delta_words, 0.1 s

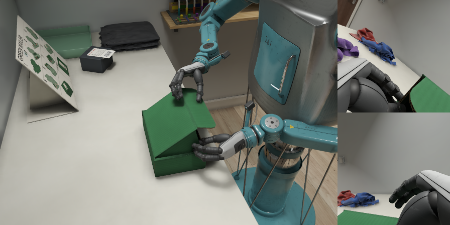R 58 545 765, 0 51 -86, -89 -40 -23, 50, tips 18 15 125, 21 80 126, 4 80 126. L 77 621 623, -91 25 33, 34 1 94, 2, tips 15 -37 124, 22 -54 125, 4 -54 125. Base. Camera 722, -1 62 78, 100 1 0

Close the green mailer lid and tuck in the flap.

R down 12 near 1 tipaway 1 cw 1 tipleft 4 open 2t496498500i500500500 L up 2 tipaway 0 close 2t502484494i499510496m501505497 B500500500
